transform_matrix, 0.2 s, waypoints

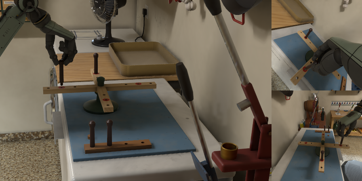R 453 211 211, 0 0 -100, 85 52 0, 11, tips 20 40 148, 31 69 150, 7 71 150, -13 52 68. Base. Camera 758 -1337 681, -1 94 -35, 100 2 3
matrix: -0.520 0.854 -0.001 0.453 0.854 0.520 0.001 0.211 0.001 0.000 -1.000 0.211; gripper: 0.011; thumb: 0.020 0.040 0.148; index: 0.031 0.069 0.150; middle: 0.007 0.071 0.150; ring: -0.013 0.052 0.068
base: 0.000 0.000 0.000

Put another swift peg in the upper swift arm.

matrix: -0.520 0.854 0.001 0.452 0.854 0.520 0.001 0.212 0.001 0.001 -1.000 0.203; gripper: 0.000; thumb: 0.019 0.051 0.145; index: 0.030 0.064 0.148; middle: 0.007 0.064 0.147
